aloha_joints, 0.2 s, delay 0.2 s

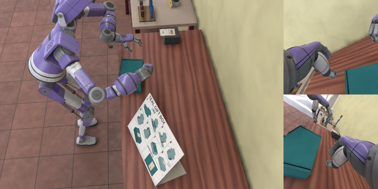R joints 73 50 -44 91 98 -64 -48, 536 -170 923, 7 20 -98, 33 92 21, 24, tips 15 27 124, 21 66 126, 4 66 125, -13 67 122. L joints 90 35 -90 135 -3 -103 96, 480 51 962, 50 -3 -87, -86 -13 -49, 59, tips 15 -10 124, 21 -84 126, 4 -83 126, -13 -83 121. Torso joints 426. Base. Camera 421 -1483 2399, 4 62 -79, 100 -8 -2
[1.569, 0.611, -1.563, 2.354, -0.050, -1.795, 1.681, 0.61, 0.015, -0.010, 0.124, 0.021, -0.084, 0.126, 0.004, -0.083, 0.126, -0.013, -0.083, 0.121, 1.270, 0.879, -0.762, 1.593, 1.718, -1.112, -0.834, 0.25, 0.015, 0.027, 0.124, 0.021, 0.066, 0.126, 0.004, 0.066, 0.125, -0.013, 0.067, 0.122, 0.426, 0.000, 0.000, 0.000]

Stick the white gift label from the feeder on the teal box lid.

[1.503, 0.707, -1.762, 2.256, -0.517, -1.747, 1.852, 0.29, 0.015, -0.026, 0.124, 0.021, -0.066, 0.126, 0.004, -0.071, 0.126, -0.013, -0.070, 0.121, 1.270, 0.878, -0.763, 1.594, 1.718, -1.112, -0.834, 0.25, 0.015, 0.027, 0.124, 0.021, 0.067, 0.126, 0.004, 0.066, 0.125, -0.013, 0.067, 0.122, 0.426, 0.000, 0.000, 0.000]
